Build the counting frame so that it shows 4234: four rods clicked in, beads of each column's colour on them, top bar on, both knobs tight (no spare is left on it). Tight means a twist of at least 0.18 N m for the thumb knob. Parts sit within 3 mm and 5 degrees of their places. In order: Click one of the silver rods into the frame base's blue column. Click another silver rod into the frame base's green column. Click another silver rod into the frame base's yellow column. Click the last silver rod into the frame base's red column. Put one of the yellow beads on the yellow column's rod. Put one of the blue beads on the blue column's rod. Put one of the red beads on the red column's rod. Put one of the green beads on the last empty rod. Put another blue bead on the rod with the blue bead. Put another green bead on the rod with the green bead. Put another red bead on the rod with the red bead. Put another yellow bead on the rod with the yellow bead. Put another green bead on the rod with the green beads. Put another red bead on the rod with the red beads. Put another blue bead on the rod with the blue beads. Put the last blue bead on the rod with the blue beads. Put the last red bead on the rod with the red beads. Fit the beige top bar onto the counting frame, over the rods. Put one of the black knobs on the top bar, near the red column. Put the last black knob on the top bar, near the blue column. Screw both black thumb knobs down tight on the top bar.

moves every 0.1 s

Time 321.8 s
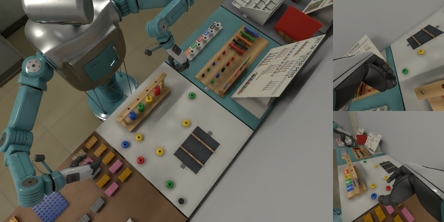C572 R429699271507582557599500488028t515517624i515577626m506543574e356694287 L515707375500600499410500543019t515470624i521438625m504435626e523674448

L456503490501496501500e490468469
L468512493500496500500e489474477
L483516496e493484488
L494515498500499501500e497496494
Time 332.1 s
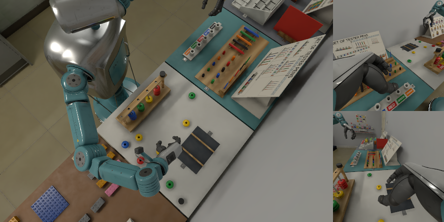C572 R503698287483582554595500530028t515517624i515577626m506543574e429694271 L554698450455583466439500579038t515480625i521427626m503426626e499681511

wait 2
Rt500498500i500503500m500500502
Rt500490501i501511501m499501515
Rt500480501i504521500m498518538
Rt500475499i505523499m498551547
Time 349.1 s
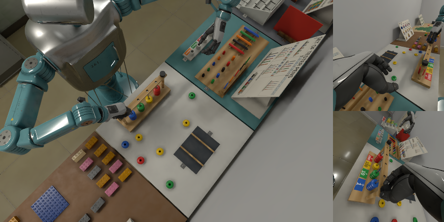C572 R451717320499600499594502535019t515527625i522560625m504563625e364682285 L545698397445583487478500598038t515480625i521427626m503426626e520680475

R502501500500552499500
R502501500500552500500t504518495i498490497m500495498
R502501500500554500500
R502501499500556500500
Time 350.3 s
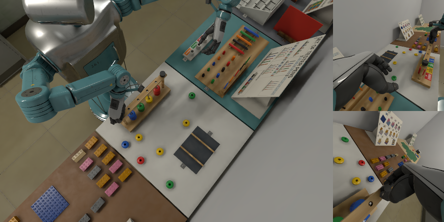C572 R451717318500600500454500411020t515528624i521561626m504563625e403644309 L545698397445583487478500598038t515480625i521427626m503426626e520681475

R500500500500528500500
R501500500500513501500
hold
hold
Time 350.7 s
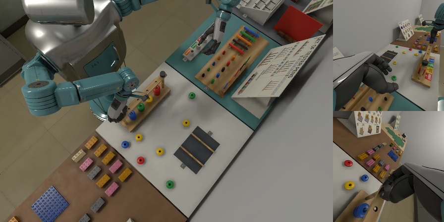C572 R451717318500600500433500426020t515528624i521561626m504563625e406644312 L545698397445583487478500598038t515480625i521427626m503426626e520681475

hold
Rt502509498i500495498m500497499 L494500496500500498500t500502500i500498500m501498500
R501500500501498500500t500501500i500500501m500499500 L486500492501501495500
R500500500501495500500t500499500i500501500m500501500 L476500487502501492500
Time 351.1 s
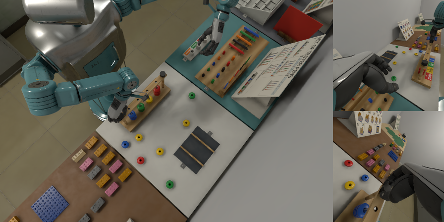C572 R451717318500600500434500425021t515527625i521562626m504564625e406644312 L542698395448584488478500598041t515481625i521425626m504425626e520680476

R500500500500490500500t500498500i500501500m500502500 L468501483502501489500
R500501501500478500500t500498499i500502499m500502499 L460501478502502486500
R500501502500465500500t500498500i500503500m500503500 L454500475503503484500
R499500501500453500500t500496500i500509499m500505500e473494488 L450500473503502483500
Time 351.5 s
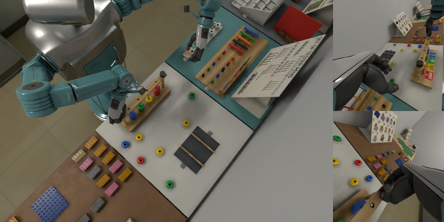C572 R451717318500600500453500412025t515525624i521564626m504566625e402643310 L529699388462592492481500598042t515481625i521425626m504424626e519679478

R499500501501445500500 L449501472503502483500e504485487
R499500501501441500500t500499500i500505500 L448502473503503483500e504481479
R500500500500441499500t500501500i500501500 L450504474503503483500
R500500500500441499500i500499500e446522472 L458513477502502486500
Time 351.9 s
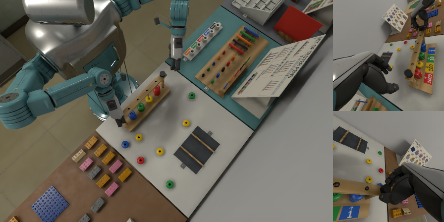C572 R451717319500600500541501409034t515522624i521572626m504570625e384645301 L506700376490600498485500599042t515481625i521425626m504424626e520672470

R500500501501442500500 L468524483502501490500
R500500501501445500500e449529480 L482529491501501495500
R500500500501449499500 L494528497
R500500500501452499500 L500523500
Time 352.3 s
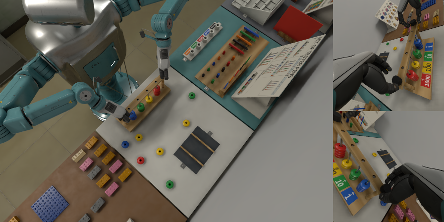C572 R451717319499600500591501459032t515523624i521571625m504570625e364656292 L498710371500600500486500599042t515481625i521425626m504424626e522672462

R501500499501455499500 L501517500
R501500499501456499500 L500512500
R500500499501456500500 L500507500500497500500
R500500499500456500500 L501502500500493500500
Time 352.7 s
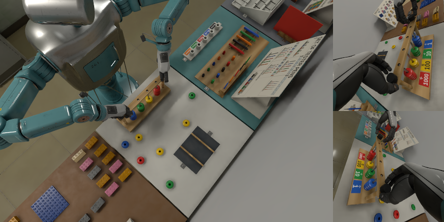C572 R451717319499600500595500532032t515523624i521571625m504570625e360666289 L498717371500600500484500599042t515481625i521425626m504424626e523675463

R500501499500454500500 L500500500500488500500
R500501500500448500500 L500500500500477500500
R500500500500443499500e541511498 L501500500500465500500e500484476
R500500500501441499500 L501500500500454500500
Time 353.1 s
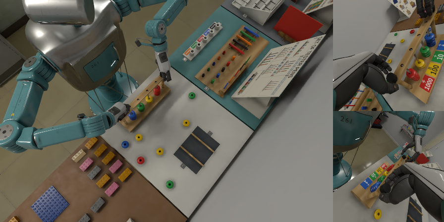C572 R451717319499600500558500582032t515523624i521571625m504570625e372672287 L498717371499600500460500592042t515481625i521425626m504424626e523671458

R499500500500440500500e553506506 L500500500500446500500
R499501500499440500500e554502511 L500500500501443500500e490478443
R500501500499443500500 L500500500501443499500e483470444
R500500500499453500500 L500499500501443499500e471456450
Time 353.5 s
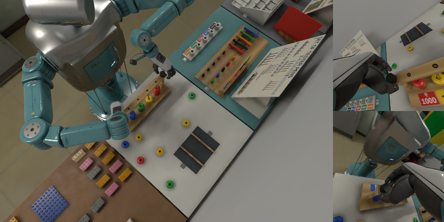C572 R451717319501600501466499594032t515523624i521571625m504570625e393674290 L498717371499600500404499528042t515481625i521425626m504424626e519661436

R499500500499466500500 L500499500501443499500e463451457
R499501499499482501500 L500499501501442499500e458454463
L500499501500445500500e464469469
L500499500499455500500
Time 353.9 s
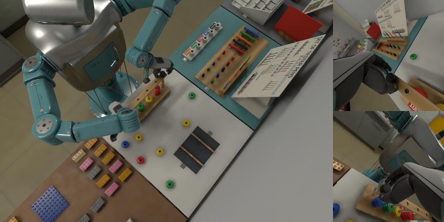C572 R450717319500600502438499579032t515523624i521571625m504570625e400674293 L498717371500600500410500457042t515481625i521425626m504424626e503644420

L500500500500468500500
R501500500 L500501500501484500500
hold
hold
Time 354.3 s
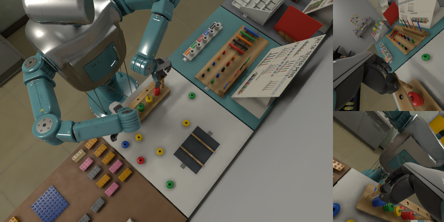C572 R450717319500600501438499579032t515523624i521571625m504570625e400674293 L498717371500600500433500425042t515481625i521425626m504424626e501644416

hold
R500500500t500504500i500497500m500496500 Lt500495500i500505500m500505500
R499500500499501499500t500505500i500495500m500495500 L500500500499501500500t500493500i500506500m500506500
Rt500505500m500495500 Li500506500m500506500
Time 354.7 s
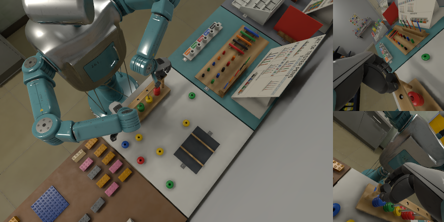C572 R450717319500600500439500579027t515526625i521568625m504567625e400674293 L498717371500600500433500426035t515478625i521429626m504428626e501644416

Rt500502500i500495500m500495500 L500500500500501499500t500494500i500507500m500506500
R500500500500501500500t500499500i500495500m500495500 Lt500495500i500506500m500506500
Ri500495500m500495500 L500500500500501500500t500495500i500507500m500506500
R500500500500501500500t500505499i500499500m500500499 Lt500500499i500507499m500506499
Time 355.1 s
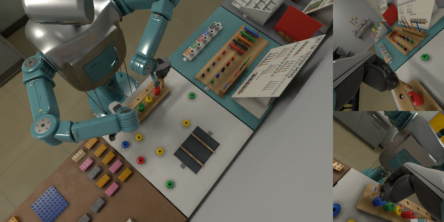C572 R450717319501600500440500580023t515525625i521564626m504563626e399674293 L498717371500600500432500427023t515473625i521435626m505435626e501644416

R501500500500502500500t501511498i500498499m500500499 L501500500500502500500i500502499m500506499
R501500499500507500500i500497499m500499499 L500500500500508500500t500493499i500504499m500501499e498496503
R500500500500515500500t501510498i500495498m500497499 L499500500500516500500t501488498i500505499m500501499e496491507
R500500501500528500500i500494498 L500500500500529500500t501488498i500506499
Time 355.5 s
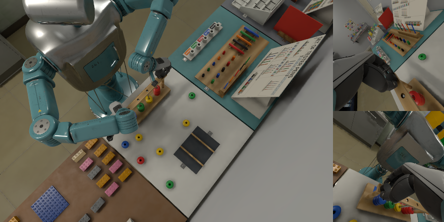C572 R450717319500600500449500586021t515528625i521565626m504564625e397674292 L498717371500600500424500435022t515473625i521436626m504437626e501643418

R500500501500540500500e468499489 L501500500500542500500i500507498m500502499
R500500501500548500500 L501500500500551500500
R500500501500552500500e453496490 L500500500500555500500e516500540
R501500500501554500500 L500500500500557500500
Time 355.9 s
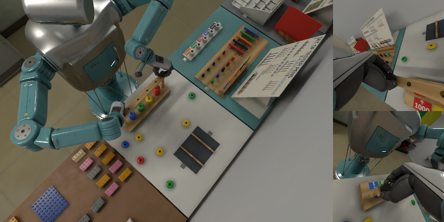C572 R450717319500600499513501599021t514528625i522564625m504563625e381673287 L498717371500600500400500500021t516473625i522438626m504437625e506641430

R501500500501555499500e452492497 L501500500500557500500
R501500500500554499500 L501500500500556500500
R501500500500552499500 L501500500500555500500e518525554
R501500500501548499500e474482507 L501500500499551500500t498490497
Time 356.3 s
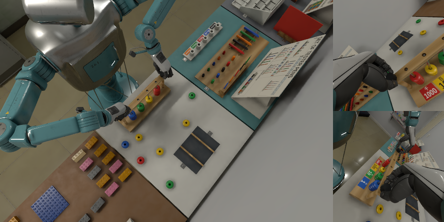C572 R450717319500600498579501561021t515528625i522564625m504563625e363669288 L498717371500600501432500573021t517473625i522437626m504437625e514649452

R501499500501545499500 L501500500499547500500
R501500500501542500500e492476509 L501500500499545500500
R501500500501541500500 L502500500500544501500
R501500500501541500500e509485505 L502500500500543501500
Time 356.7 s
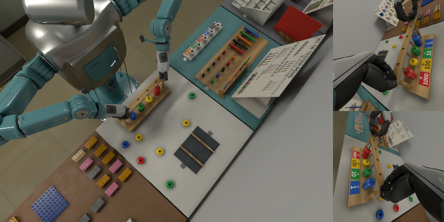C572 R450717319500600499600500503021t514528625i522564625m504563625e359659291 L497717371501600500492500600021t516472624i522437626m504437625e518659464

R501500499500542500500e518494501 L502500500500543500500e511527500
R501500499500542500500 L502500499500543500500
R501500499500543500500 L502500500500545501500
R501500499500548500500 L501500500500550501500
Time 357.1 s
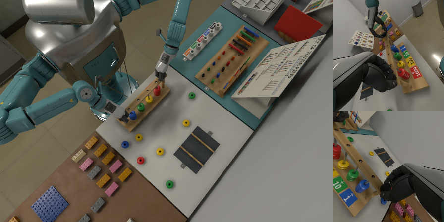C572 R451717319500600500584500445021t514528624i522564625m504563625e369655293 L498717372501600500553499585021t516472624i522437626m504436625e522669461

R501500499500553500500t503509498e550474520 L501501500500555501500e505512461
R501500499500555500500 L501501499501557501500
R500500499500555500500e549481527 L500500499501558500500
R500500499500555500500e544485528 L500500500501558500500
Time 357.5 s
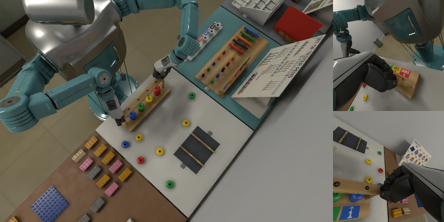C572 R451717319500600501521501402021t515528625i522564625m504563625e390645302 L498717372501600499598499520021t516472624i522437626m504436625e523674443

R499500499499555500500 L500500500501556500500
R499500499499555500500e534498521 L499500499501548501500e490500458
R499500499500553500500e528499519 L499500499501536500500
R500500500500545500500 L499500499501520500500
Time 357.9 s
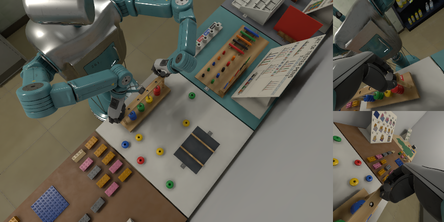C572 R450717319500600499445500416021t515528625i522564625m504563625e404643311 L498717372500600499588500453021t516472624i522437626m504436625e520674427

R500500500500534500500 L499500499501508500500
R500500499501519500500
R500500499501507500500
hold
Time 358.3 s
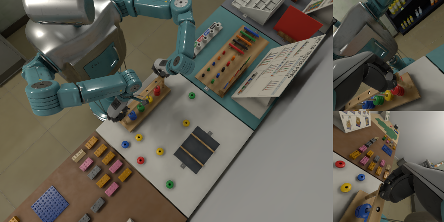C572 R450717319500600500421500438021t515528625i522564625m504563625e408645312 L498717372500600499585500447021t516472624i522437626m504436625e519674425

hold
Rt501505499i499497500m500499500 L499500499500499500500t499496499i499504499m500502499
R500500499500498500500t500499500i500499500m500499500 L499500499500498500500t500501500i500501500m500501500
R500500500500495500500i500501500m500501500 L499500499500495500500i500499500m500499500
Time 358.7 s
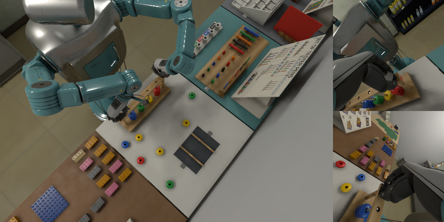C572 R450717319500600500422500437022t515527625i521565626m503563625e408645312 L498717372500600499586499448022t516473624i522436626m504436625e519674425

R500500500500490500500t500498500i500502500m500502500 L500500499501490500500t500501500i500498500m500498500
R500500499500479500500t500498500i500503500m500503500e491491501 L500500499501478500500t500502500i500497500m500497500
R500500499500467500500t500497500i500503500m500503500 L499500499500466500500t500503500i500497500m500497500
R500499500500456500500t500497500i500503500m500505500e478490494 L499499500500456500500t500504500i500494499m500495500e508498539
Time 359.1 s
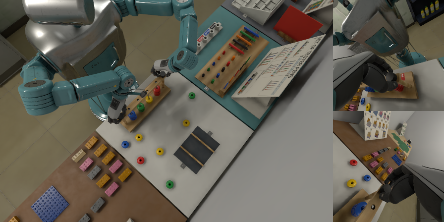C572 R451717318500600500450500413028t515524625i521568625m503566625e405642312 L498717371501600500599499483028t516476624i522433626m504433625e521674431

R500499500500448500500 L499499500500448501500t499502500i499496499
R500499500500445500500t500499500i500502500 L499499500499444501500e505496552
R500500501500444500500m501501500e458503477 L500499500499444500500
R500500501500444500500t500501500 L500499500500444500500
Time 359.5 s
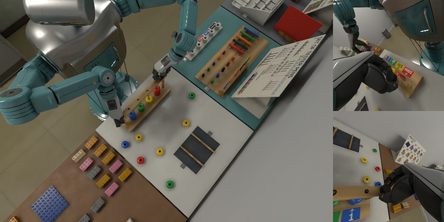C572 R451717318500600499529500404033t515523625i521570626m504570625e390642305 L498717371501600501580499559033t515477624i521429625m504430625e523672451

R500500500500445500500e449517473 L500499500499444501500i500501500
R500501500501450500500 L500500499499449501500e491482531
R500500500501454500500 L500499499499454500500
R500500500501457500500 L500499500500456500500
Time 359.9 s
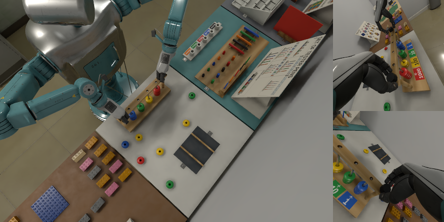C572 R451717319500600500581500441032t515523625i522570626m504570625e370650295 L498717371501600501528499596033t515477624i521430625m504430625e520664464

R500500500500457499500e467523489 L500500500499457500500e491477502
R500500499500457500500 L500500500500457500500
R500500499500457500500 L500500500500456500500e499490482
R500500499501457500500e492525491 L501500499499456500500
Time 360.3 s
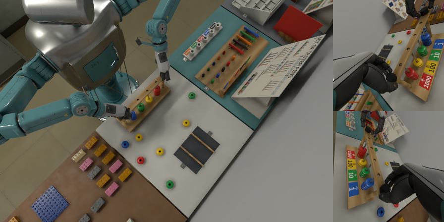C572 R451717319500600500600500500032t515524625i522570626m504570625e360659291 L497717371500600501466499594033t515477624i521430625m504430625e517657461

R500501499500456500500 L501500499499456500500
R499501500500455500500 L500499499500455500500
R499500500500453500500 L500499499500453500500
R500500500500450500500 L501500500500449500500e482478450
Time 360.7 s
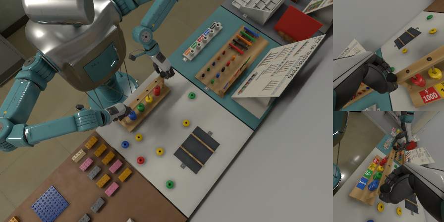C572 R450717319500600500574500568032t515524625i522570626m504570625e363669288 L498717371500600500411500546033t515477624i521430625m504430625e514649445

R500501500500446500500 L501501500500446500500
R500500500500444500500 L500500500500444500500e475483451
R500500500500443500500 L499500501501444500500
R500500501500443500500e551502509 L500500501501444500500e479495462
